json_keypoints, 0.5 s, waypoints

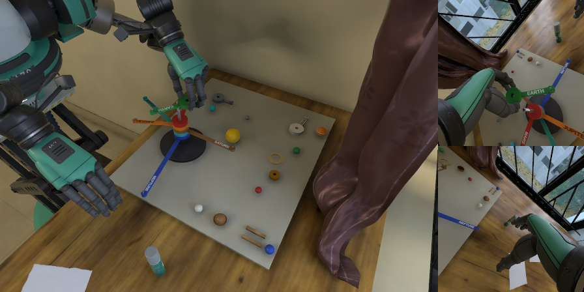R 462 -119 172, 0 0 -100, 100 0 0, 96, tips 15 -12 123, 21 106 124, 4 106 125, -13 107 122, -28 104 102. L 487 175 201, 1 0 -100, -95 30 -1, 36, tips 15 -20 124, 24 -70 125, 6 -71 125, -10 -42 56, -22 -42 51. Base. Camera 835 -269 641, -34 58 -74, 87 50 0
{"right": {"points": [462.0, -119.4, 291.7, 403.6, -118.8, 171.9, 519.6, -118.8, 171.5], "thumb": [14.9, -12.0, 123.1], "index": [21.1, 105.6, 124.2], "middle": [3.9, 106.3, 125.3], "ring": [-12.6, 106.7, 121.6], "little": [-28.1, 104.4, 102.2]}, "left": {"points": [485.5, 175.0, 320.8, 460.0, 184.0, 200.5, 513.3, 167.0, 201.0], "thumb": [15.1, -19.7, 124.1], "index": [24.3, -70.4, 125.3], "middle": [5.8, -71.1, 124.7], "ring": [-9.7, -42.3, 56.0], "little": [-21.9, -41.5, 50.8]}, "base": [0.0, 0.0, 0.000]}

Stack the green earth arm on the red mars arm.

{"right": {"points": [462.0, -119.4, 291.8, 403.7, -118.9, 171.9, 519.7, -119.0, 171.6]}, "left": {"points": [471.9, 180.2, 328.5, 452.5, 188.5, 208.6, 491.2, 174.5, 208.5], "thumb": [16.8, -41.3, 119.1], "index": [22.8, -60.5, 123.1], "middle": [5.8, -61.4, 121.2], "ring": [-9.8, -42.4, 55.8], "little": [-21.6, -41.5, 50.8]}, "base": [-0.2, 0.0, 0.000]}
